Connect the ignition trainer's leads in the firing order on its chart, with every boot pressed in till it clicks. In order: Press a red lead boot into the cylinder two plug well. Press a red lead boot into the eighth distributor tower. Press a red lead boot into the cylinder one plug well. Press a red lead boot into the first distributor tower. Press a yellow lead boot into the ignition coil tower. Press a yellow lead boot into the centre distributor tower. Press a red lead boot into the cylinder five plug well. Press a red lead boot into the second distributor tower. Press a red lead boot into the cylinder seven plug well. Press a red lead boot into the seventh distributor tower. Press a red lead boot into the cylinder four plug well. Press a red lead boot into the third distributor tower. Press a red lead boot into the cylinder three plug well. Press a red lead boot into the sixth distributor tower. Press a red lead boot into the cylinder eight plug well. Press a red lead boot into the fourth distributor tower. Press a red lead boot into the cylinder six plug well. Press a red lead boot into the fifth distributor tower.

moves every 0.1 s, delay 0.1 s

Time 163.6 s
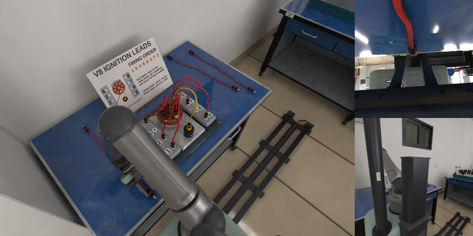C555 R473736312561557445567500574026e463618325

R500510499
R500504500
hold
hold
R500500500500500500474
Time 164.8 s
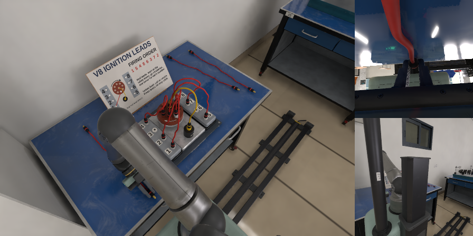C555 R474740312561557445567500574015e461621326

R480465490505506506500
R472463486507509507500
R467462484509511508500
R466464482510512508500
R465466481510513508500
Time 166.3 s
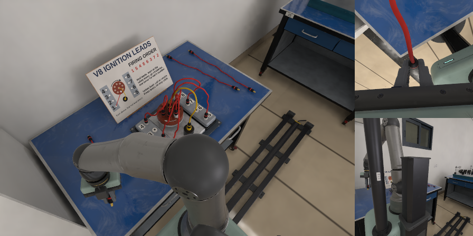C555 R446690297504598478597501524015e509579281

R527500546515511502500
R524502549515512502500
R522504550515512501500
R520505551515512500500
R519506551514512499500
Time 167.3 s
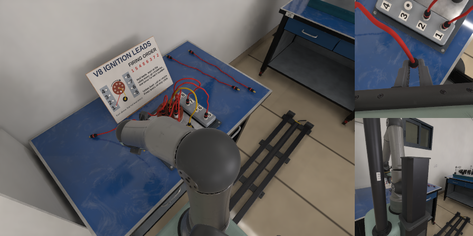C555 R469696350506595529597501478015e514579284

R508517551512514496500
R506520551512514495500
R505522549512514494500
R504526544510512495500
R503528536508510496500
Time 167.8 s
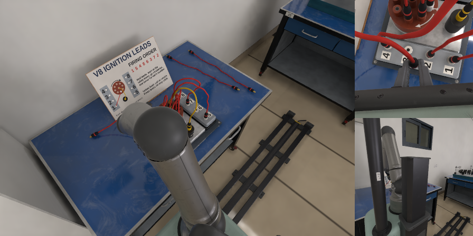C555 R473706377524586545588500453015e494586299

R502527524506507497500
R500523513503503498500
R500513505501501499500
hold
hold
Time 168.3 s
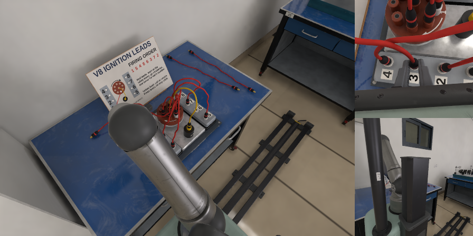C555 R473717386531582548584500445015e479596309

hold
hold
hold
hold
R501503501504500497500
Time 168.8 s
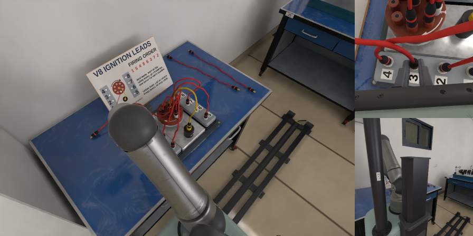C555 R473717386531582548584500445015e478596309

R502505501506500496500
R500506501504500497500
R501508501502500499500
R500510500
R500510500
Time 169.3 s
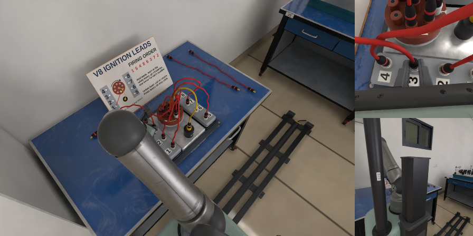C555 R474720386535577553584500445015e472599307

R500511500
R500512500
R500510500
hold
R500503500
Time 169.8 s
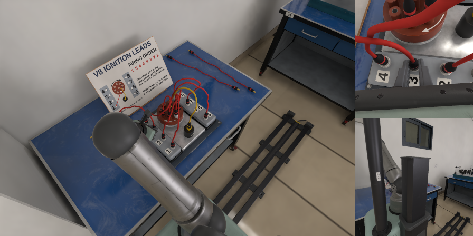C555 R474722386535577554584500445015e469602308

R500499500
R500498500
hold
hold
R500498500500500500515
R500498500500500500509
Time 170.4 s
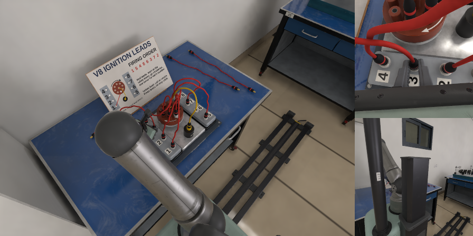C555 R474722386534578553584500445015e470601308

hold
hold
R497495495
R492484488
R487472482498501502500
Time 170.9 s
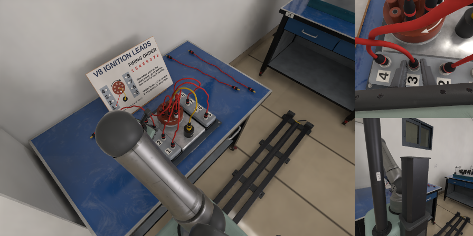C555 R473721385534578553584500445024e471600307

R484463479493501504500
R483462481489501507500
R482465484487502509500
R481469487485502511500
R480474490484502511500
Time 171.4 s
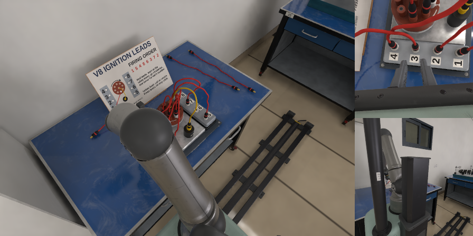C555 R465703375527587541583501443024e489588301

R479479494484502511500
R475484497484502512500
R472489501484502512500
R469496505484502511500
R465503509485502511508
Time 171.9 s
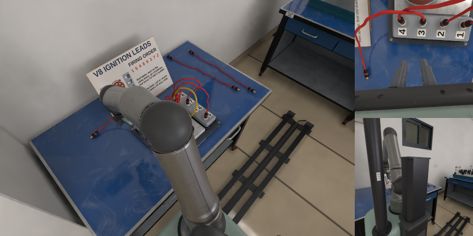C555 R452692372508599513580501440024e496587305

R462508512485503512500
R459513514485504512527
R456517515485504512500
R455519515486504512521
R455520515486504513500e489539543
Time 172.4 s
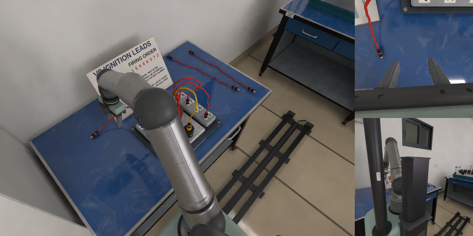C555 R431697378487598484577500436054e488599324

R454522515486504513521
R455523515487505513500
R457526514488505512504
R462528513489504512500
R471528511491503510500
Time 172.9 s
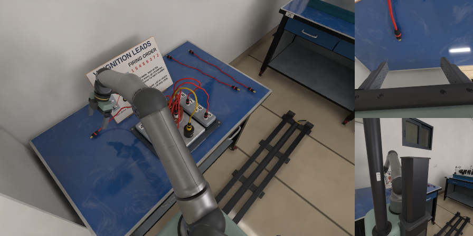C555 R406708386464585463571500430100e481623345

R484525508495503506500
R494518505498502503500
R498509503
hold
R500500500
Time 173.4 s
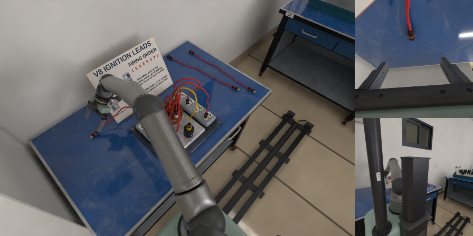C555 R398719390454577456569500428100e479638352

hold
R499506499500500499460
R496516496501499499460
R493525494502499498460
R492531493503499497500
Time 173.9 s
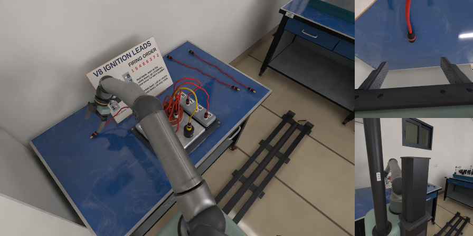C555 R397722389455578457569500428100e478639352

R492533494503499497460
R494529496502500498466
R498523498501500499500
R500517500
R500510501
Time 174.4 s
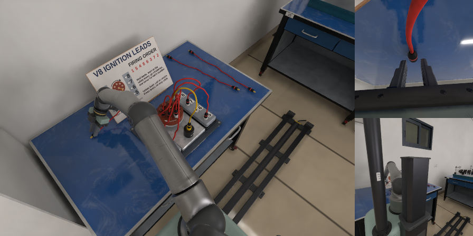C555 R394738387459581459570500429026e472647352

hold
hold
R501500500501500500474
hold
hold
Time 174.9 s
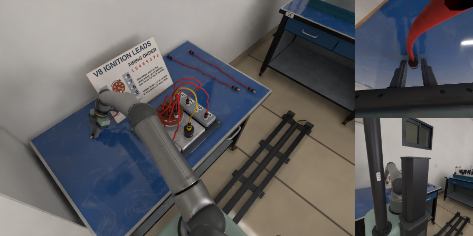C555 R394740387459582460570500429020e472649352

hold
hold
hold
hold
R501485500500501499500
R504470500502502497500
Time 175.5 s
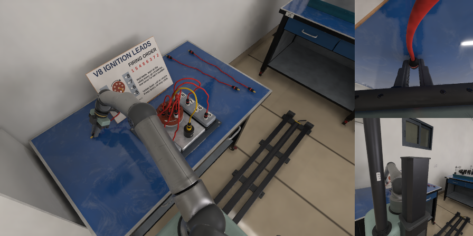C555 R394740387459582460570501429016e472649352

R510458501505505494500
R517454503506507491500
R523453507508509489500
R527457509508510487500
R529461511508511486500
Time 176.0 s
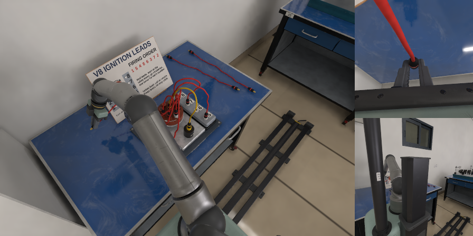C555 R401719388465590472562499421016e475627343

R530464513508511486500
R532468516507511486500
R534471519507511486500
R535474523506511485500
R537476526506511485500
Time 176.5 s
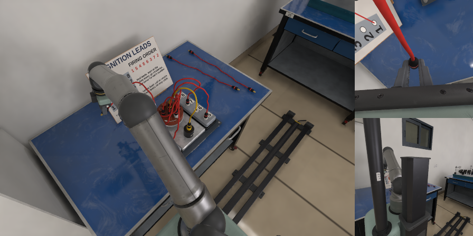C555 R418700396486599491543498410016e476613332

R539482530505512486500
R541485532505512486500
R542489533505512486500
R542493532504512486500
R543498529503513486500
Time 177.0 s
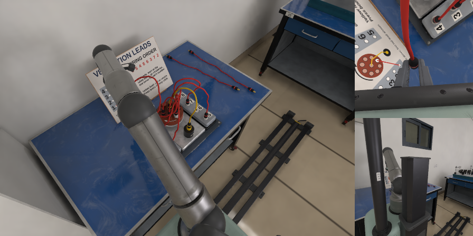C555 R440690413512599501522498402016e475615333

R542502525503513487500
R539504517502513487500
R538506510501514486500
R536506505500514486500
R535504500499513486500
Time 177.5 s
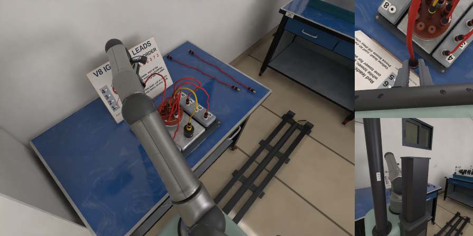C555 R462691424537593498496500400016e474625341

R535501497498513486500
R534498496497513486500
R535499494496513486500
R536504493496512487500
R531518493497509490500
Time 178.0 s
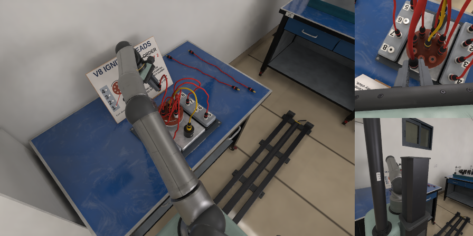C555 R482691423557580483471500404016e474633347

R523532494497505494500e502510507
R512532496498502497500
R505525498
R501514499
hold
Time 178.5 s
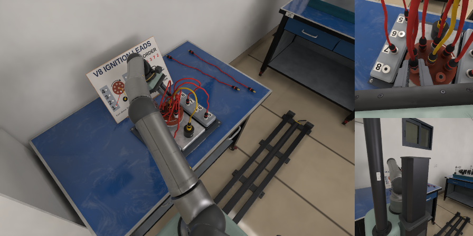C555 R492704420564573474462500407016e475639350

hold
hold
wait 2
R500502500
R500505500
R500508500
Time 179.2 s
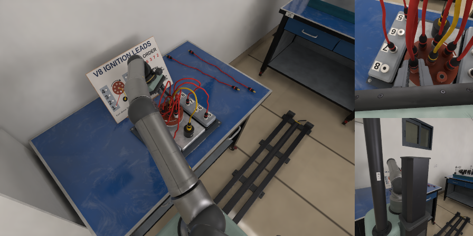C555 R492706420563573474462500407016e475639350

R500509500
R500509500
R500510500
R500512500
R500512500
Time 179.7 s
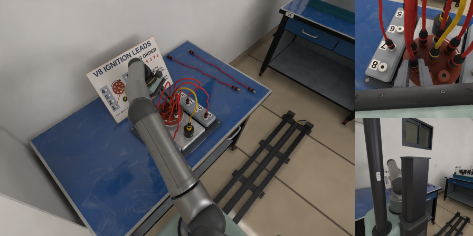C555 R492710420564573474462500407016e474641351

R500511500
hold
R500503500
R500499500
R500498500
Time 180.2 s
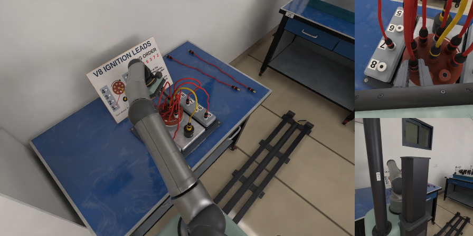C555 R492711420564572474462500407016e474642351

hold
hold
hold
R500498500500500500515
R500498500500500500508
hold
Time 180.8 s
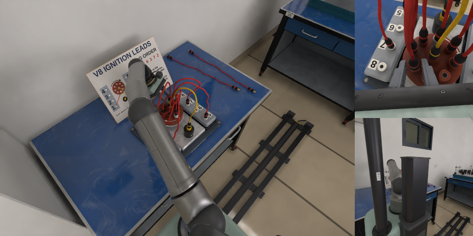C555 R492710420563573474462500407031e474641351

hold
R496495501
R488486505
R482475506501498501500
R482465503502495503500
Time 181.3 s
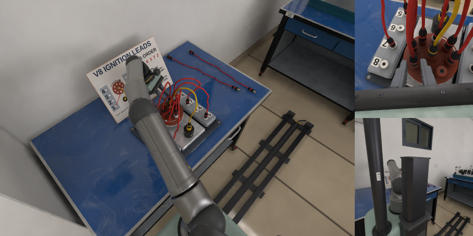C555 R489706422563573475463500407024e474642351

R486458498503491506500
R494459495503487508500
R499461493503486509500
R500462492502486509500
R499463497501485509504
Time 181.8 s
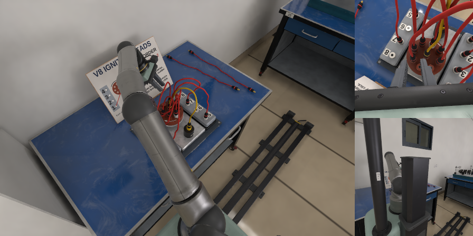C555 R484685420556582491482501402024e475623341

R496464504500485510500
R494465511499486509500
R492466516499487507500
R492471515499489506500
R495478509500491505500
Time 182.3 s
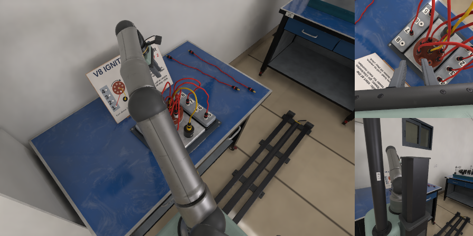C555 R481665424543590504509500400028e482611335

R498486504500494503503
hold
hold
hold
hold
hold
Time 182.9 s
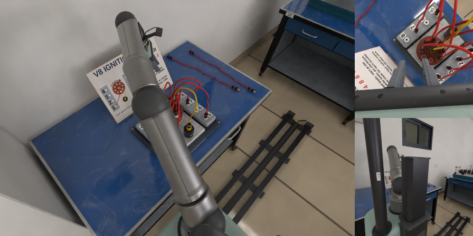C555 R480660426539592507516500401031e484610336

hold
B500498500
B500492500
B500483500
R501500501 B501475500
B501467500
B500459500
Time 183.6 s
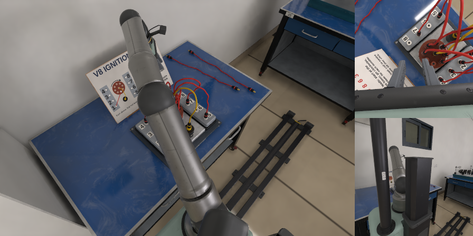C555 R485660430539592507516500401031e489610340

B501452500
B501447500
B501442501
B502438501
B501434500
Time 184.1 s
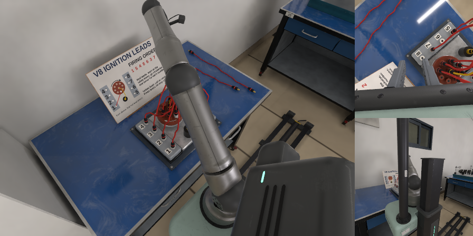C555 R504660449539592507516500401031e508610359

B500432500
B501430500
B502430500
B501432501
B501434501
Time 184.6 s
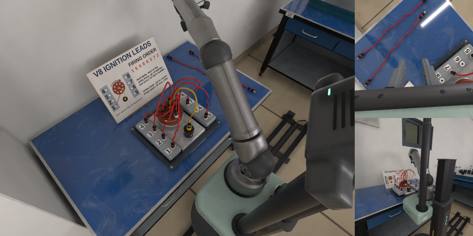C555 R530660476539592507516500401031e534610386

B501436500
B501440500
B501445500
B500451500
B501457500
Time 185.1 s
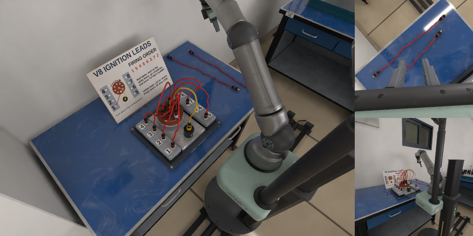C555 R554660500539592507516500401031e558610410

B501465500
B500473500
B500481501
B500489501
hold
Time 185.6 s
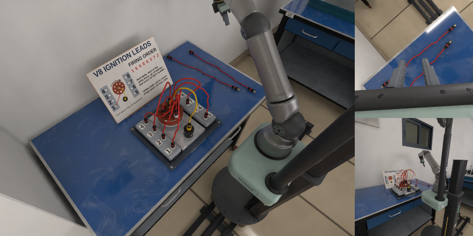C555 R566660513539592507516500401031e571610423

hold
hold
hold
hold
hold
R503502497499496503500
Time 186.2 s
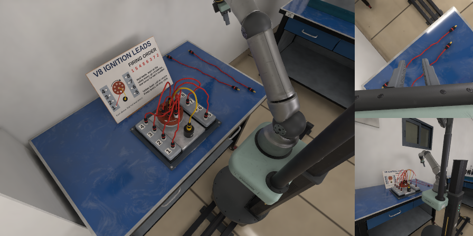C555 R567660513539592507517500401031e571610423

R506505494498491505500
R509506492497488507500
R509508492496485508500
R511508491495484509500
R511508489495485509500
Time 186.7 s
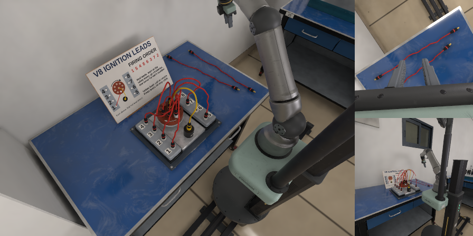C555 R570663511529595508534498406031e577603418

R510509490494485509500
R511510490494484508500
R512511490493484508500
R511510489493484507500
R511511490493485507500
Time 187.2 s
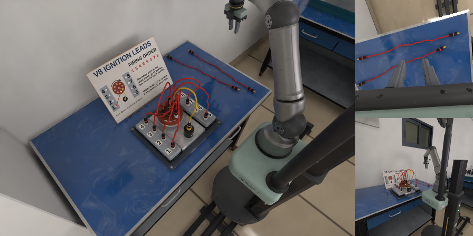C555 R576668505511599503561496421031e587596415

R511511489492485507500
R512512489491484506500
R512513489491484506500
R511514489491485505500
R512514489491485505500
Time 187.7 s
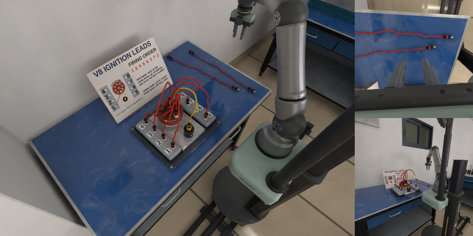C555 R582675499500599490582495443031e594596417

R511515489491485505500
R512515488491485504500
R511516488490484503500
R512516488490484503503
R512517488490485503500
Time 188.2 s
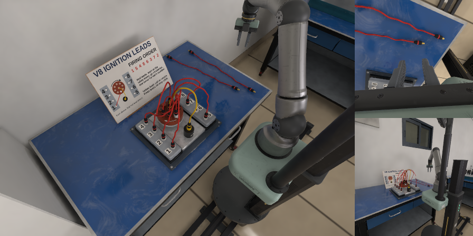C555 R589683492497596472595494471031e598600423

R512517488490485502503
R511519488490484501500
R511519488490484501505
R512519488490485500500
R512519488490485499505
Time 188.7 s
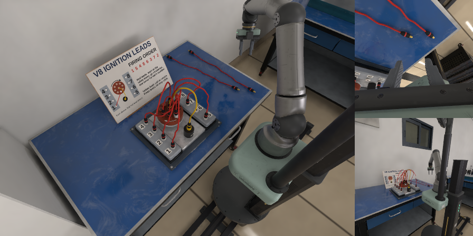C555 R595693486505589454600496501042e600605429

R511519488490484499500
R511519488490484499504
R511520488490484498500
R511521488490484497505
R511521488490484497500
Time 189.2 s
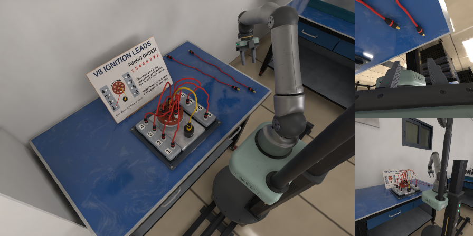C555 R601704479522579442595497532051e598612435

R511521488491484497500
R510523488491484496500
R510525488492485495500
R510527489492485495500
R509526490493486495500
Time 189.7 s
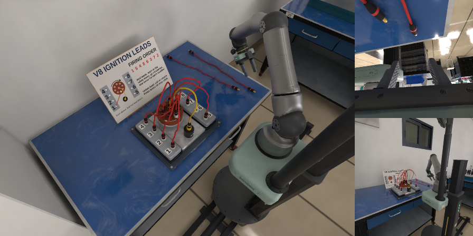C555 R607716472545566439581499559056e593619440

R507525493495490497500
R504521495497494498500
R502512498
hold
hold
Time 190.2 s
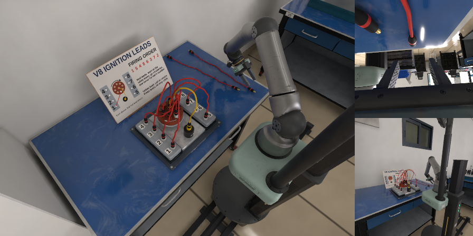C555 R610728469558558442570500571056e589626444

R505509496500500500470
R509518491
R508523492e504511507
R505523495e503513508
R503519497e501513507
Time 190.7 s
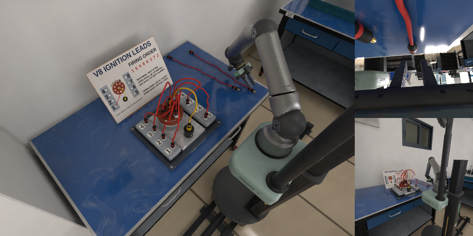C555 R613734466558558442570500571026e590629445

R501513499
R500507500
R500502500500500499500
hold
R500500500500500500474
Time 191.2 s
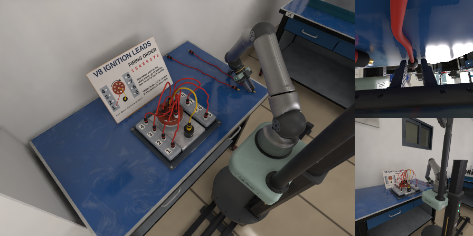C555 R614740465558557442571500571026e590633447

R500500500
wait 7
R499500500
hold
hold
hold
R501487498501499501500
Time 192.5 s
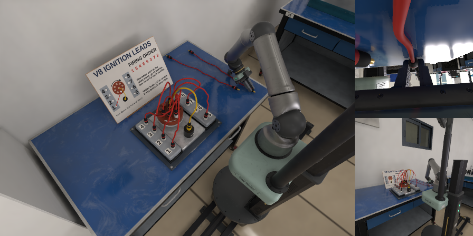C555 R614740465558557442571500571015e590633447

R501473495503497503500
R500465491506494506500
R500464487507491509500
R499467484507489511500
R499471483508489511500
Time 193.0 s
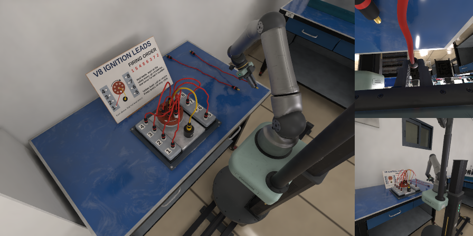C555 R614727462557566452564500577015e592615437

R497474483508489511500
R496475482507488512500
R494476482506488513500
R491478481505489513500
R487479480505489513500
